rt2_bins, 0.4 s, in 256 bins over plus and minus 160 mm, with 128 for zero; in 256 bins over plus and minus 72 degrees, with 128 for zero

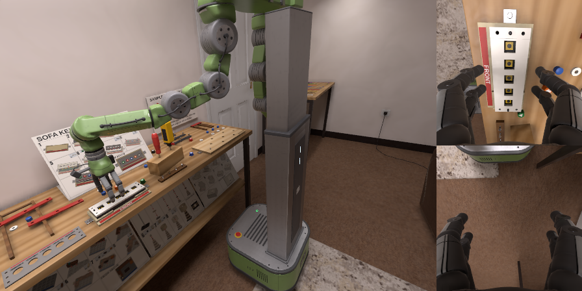R 67 -422 639, -1 0 -100, 100 -1 -1, 126, tips 18 -74 147, 18 74 147, -18 74 147, -18 -74 147. L 350 662 890, 1 0 -100, 100 0 1, 82, tips 18 50 149, 18 -49 149, -18 -49 149, -18 48 149. Base. Camera -381 857 1330, 59 -69 -43, -78 -62 -9

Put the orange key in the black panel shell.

0 128 128 128 128 128 128 0 128 128 128 128 128 128 128 128 128 128 128 128 128 128 128 128 128 128 0 128 138 125 128 119 126 128 119 126 128 138 126 128 128 128
